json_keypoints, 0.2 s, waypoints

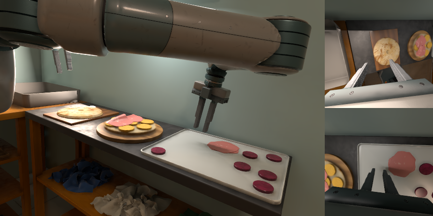R 594 -456 70, 5 15 -99, -33 -93 -15, 30. L 684 291 225, -6 -26 -96, -21 -94 27, 80. Base. Camera -198 -564 307, 92 32 -22, 34 -94 8
{"right": {"points": [588.5, -474.0, 189.0, 602.1, -433.2, 74.3, 585.7, -479.3, 66.7]}, "left": {"points": [690.9, 322.9, 340.1, 673.6, 244.2, 238.1, 694.6, 338.2, 211.1]}, "base": [0.0, 0.0, 0.000]}

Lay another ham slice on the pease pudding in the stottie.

{"right": {"points": [599.2, -516.3, 170.2, 608.9, -490.0, 50.9, 591.9, -536.5, 49.6]}, "left": {"points": [691.0, 323.1, 340.1, 673.7, 244.4, 238.1, 694.6, 338.4, 211.1]}, "base": [-0.1, 0.1, 0.000]}
